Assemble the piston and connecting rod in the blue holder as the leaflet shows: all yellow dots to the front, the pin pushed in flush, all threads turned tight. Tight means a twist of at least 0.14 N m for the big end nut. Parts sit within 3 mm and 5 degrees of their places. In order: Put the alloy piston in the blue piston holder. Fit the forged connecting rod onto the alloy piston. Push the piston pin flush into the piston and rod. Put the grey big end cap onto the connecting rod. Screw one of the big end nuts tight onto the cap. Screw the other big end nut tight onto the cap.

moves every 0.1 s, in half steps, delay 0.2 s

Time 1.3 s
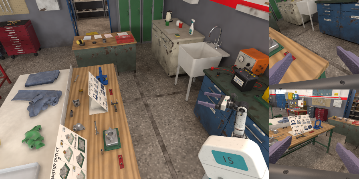C538 R622707484421519559561506579128e690767437 L484763348544540580587503451128e504775253

hold
L493498499498496501500
L484494499497488499500
L470490498495476498500
L452486496490464498500
L437480492487454500500
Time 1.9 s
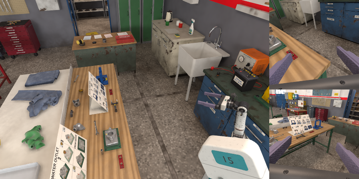C538 R622707484421519559561506579128e690767437 L480762348536542583591502459128e504773250

L427476491484446499500
L422476489484442499500
L421476487484442499500
L426478489486444498500
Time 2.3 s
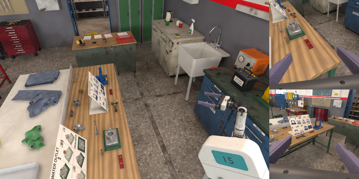C538 R622707484421519559561506579128e690767437 L465757346503552585600499497128e506763242

L434478487488450499500e495452494
L449482488491462500500
L464488492493474499500
L480494497496484500500
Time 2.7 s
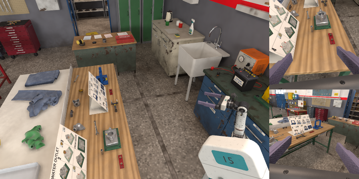C538 R622707484421519559561506579128e690767437 L450753343472561575594499535128e505753240

hold
L500500500
hold
hold
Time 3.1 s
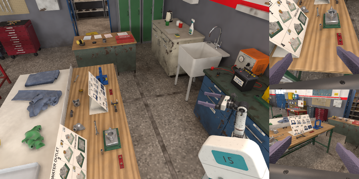C538 R622707484421519559561506579128e690767437 L448752343469562572592500540128e504753242

R500496500 L500496500
R500488500e500488500 L500486500e500486500
R500474500e500474500 L500474500e500470500
R500464500e500464500 L500462500e500462500
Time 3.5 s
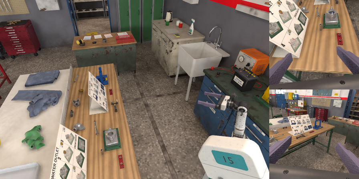C538 R622706484421519559561506579128e690766437 L448751343469561572592500540128e503752242

R500454500e501454502 L500456500e496462505
R500450500e503450501 L500452500e495462507
R500454500e503452501 L500454500e497458504
R500462500e500462500 L500460500e500460500
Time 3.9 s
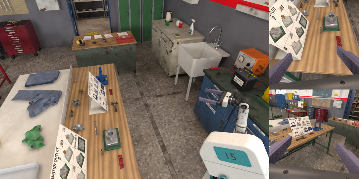C538 R622695484421519559561506579128e690756437 L448740343469561572592500540128e503744243

R500462500e500464500 L500462500e500462500
R500462500e500464500 L500464500e500462500
R500462500e500462500 L500462500e498462501
R500464500e500464500 L500462500e500462500
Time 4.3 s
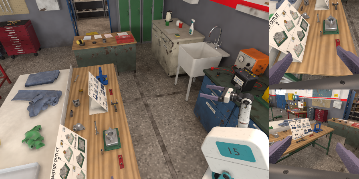C538 R622687484421519559561506579128e690748437 L448733343469561572592500540128e503735243

R500466500e499466498 L500466500e500462500
R500462500e499462498 L500462500e500460500
R500456500e500456500 L500456500e498456501
R500458500e500458500 L500458500e498458501
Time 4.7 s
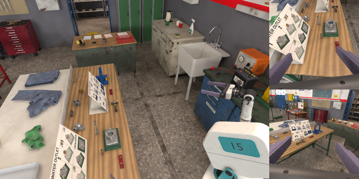C538 R622679484421519559561506579128e690739437 L448724343469561572592500540128e503727243

R500462500e498462501 L500462500e500460500
R500462500e498462501 L500462500e500460500
R500468500e497468499 L500468500e503460496
R500478500e496478497 L500478500e507462492
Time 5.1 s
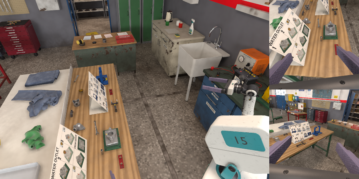C538 R622670484421519559561506579128e690730437 L448715343469562572592500540128e503718243

Le505480493
hold
hold
hold
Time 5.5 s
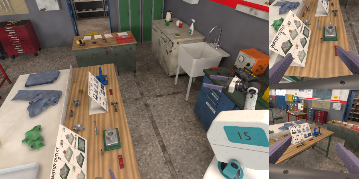C538 R622668484421519559561506579128e690728437 L448713343469561572592500540128e504713242

hold
hold
B503500495
B508500485
R498500501 B513500474
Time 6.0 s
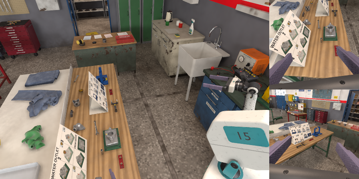C538 R622667484422519559561506579128e690728437 L448712344469561573592500539128e503713242

R499500503 B519499465
R503500501 L499500503 B524499456
L500500504 B528499447
B532498439
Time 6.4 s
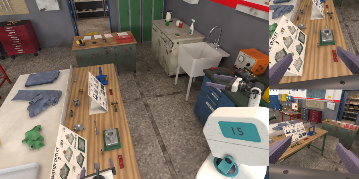C538 R635667488430519568570506571128e695728434 L445712371478561576596500528128e490713260

L501500502 B535498433
B538498428
B540497425
R502500499 B541497423
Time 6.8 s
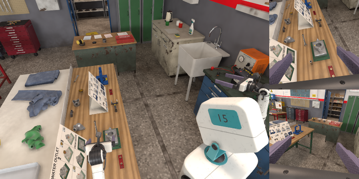C538 R655667492443519580582506557128e705728427 L447713411492562578600500510128e469713298

L502498504 B541497421
L501498502 B541497421
B540497424
R501500502 B538497428
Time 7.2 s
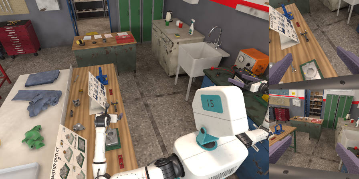C538 R685667490466519592594506533128e715728416 L463713468513562578599500483128e454714348

B536497432
B533498437
R500500500 B529499445
L499498498 B524499453
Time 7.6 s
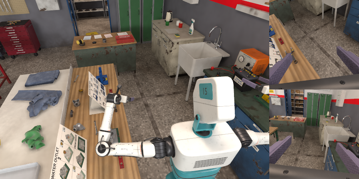C538 R705667485483519597599506516128e721728405 L482713503527562574594500465128e452714392

R497498499 L498498496 B519499462
B515500472
B510500482
R496500502 L496500497
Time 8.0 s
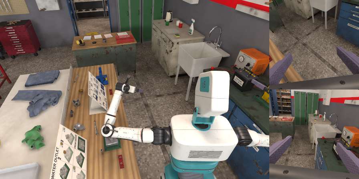C538 R717667479496519598600506503128e724728398 L499712525536562570589500454128e455713417

hold
hold
hold
hold
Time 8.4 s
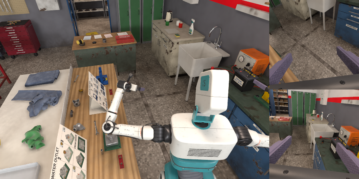C538 R718667479496519598600506502128e724728397 L499712525537561570588500453128e455713419

hold
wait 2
B504500501
B509500503
B514500505
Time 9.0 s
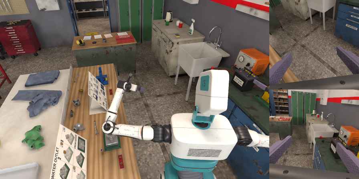C538 R718667480496519598600506502128e724728398 L499712526537561570589500453128e455713420

B518500507
B522500508
B527500509
B531500511
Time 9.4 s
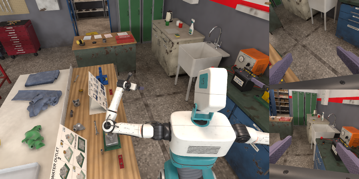C538 R716667490495519598600506504128e724728408 L497712532535561571589500455128e455713425

B535501512
B540501514
B544501515
B547500516
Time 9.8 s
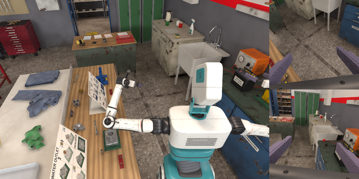C538 R713667510491519598599506508128e723728428 L492712543533561572591500459128e454713435

B550501518
B554501519
B558501520
L498502501 B560501521
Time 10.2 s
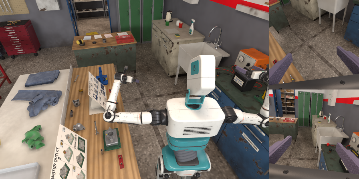C538 R707667534486519597599506513128e721728457 L485712558529561573593500463128e452713450

R499502503 B563501522
B565501523
B567502523
B569502524
